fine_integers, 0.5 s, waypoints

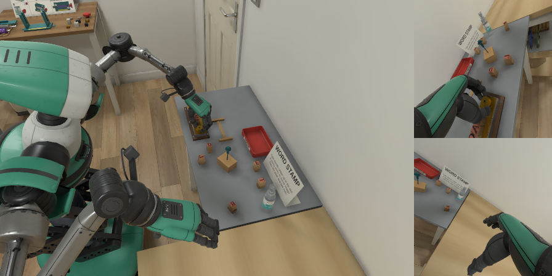R 491 -359 226, 0 0 -100, 100 0 0, 96, tips 15 -12 123, 21 106 124, 4 106 125, -13 107 122, -28 104 102. L 556 153 45, -2 1 -100, -80 60 2, 21, tips 15 -29 124, 24 -65 125, 6 -65 125, -9 -40 62, -21 -40 56. Camera 520 -605 765, 6 69 -72, 99 -10 -1
49097,-35854,22615,-22214,-22210,8,9600,1496,-1204,12306,2111,10565,12424,395,10633,12532,-1254,10668,12163,-2815,10436,10223,55636,15298,4493,13968,-27986,-253,2060,1526,-2941,12407,2411,-6547,12480,633,-6454,12512,-942,-4002,6198,-2091,-3964,5586

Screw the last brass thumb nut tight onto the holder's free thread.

49059,-35883,22603,-22216,-22214,-5,9600,1492,-1200,12307,2112,10562,12425,393,10631,12533,-1256,10666,12164,-2816,10434,10224,55651,15246,4514,25669,-18024,-280,2183,1526,-2910,12386,2401,-6702,12479,634,-6555,12491,-950,-4013,6273,-2056,-3969,5619
